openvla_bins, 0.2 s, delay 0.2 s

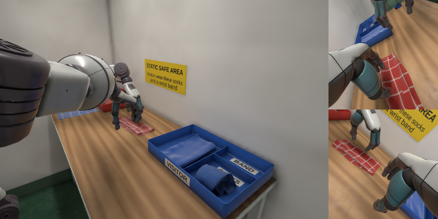R -173 58 821, -1 93 36, 64 -27 72, 79, tips 22 8 153, 30 107 154, 5 107 155. L -187 11 1055, -2 93 36, -71 -26 65, 59, tips 22 -19 153, 30 -98 155, 6 -98 154. Base. Camera 477, 1 -93 -36

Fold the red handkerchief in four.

127 129 126 126 127 129 169 128 128 128 128 128 128 128 128 128 129 128 127 128 132 130 126 128 128 128 128 128 128 128 128 128 128 128 128
